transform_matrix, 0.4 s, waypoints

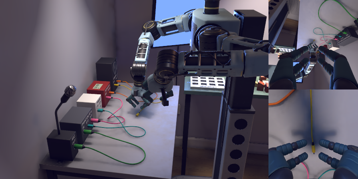R 366 -61 33, 0 -1 -100, -93 35 0, 24, tips 19 -20 109, 19 20 109, -19 20 109, -19 -21 109. L 270 315 294, 17 -65 -74, 97 25 0, 25, tips 19 21 131, 19 -20 131, -19 -20 131, -19 21 131. Base. Camera 240 1222 717, 11 -91 -41, -99 -11 -2
right matrix: -0.355 -0.935 0.002 0.366 -0.935 0.355 -0.006 -0.061 0.005 -0.004 -1.000 0.033; gripper: 0.024; thumb: 0.019 -0.020 0.109; index: 0.019 0.020 0.109; middle: -0.019 0.020 0.109; ring: -0.019 -0.021 0.109
left matrix: -0.187 0.967 0.174 0.270 0.718 0.255 -0.648 0.315 -0.671 0.004 -0.742 0.294; gripper: 0.025; thumb: 0.019 0.021 0.131; index: 0.019 -0.020 0.131; middle: -0.019 -0.020 0.131; ring: -0.019 0.021 0.131
base: 0.000 0.000 0.000

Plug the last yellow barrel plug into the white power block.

right matrix: -0.279 -0.960 -0.002 0.369 -0.960 0.279 0.001 -0.058 0.000 0.002 -1.000 -0.011
left matrix: -0.186 0.967 0.173 0.270 0.718 0.255 -0.648 0.315 -0.671 0.004 -0.742 0.294; gripper: 0.026; ring: -0.019 0.022 0.131
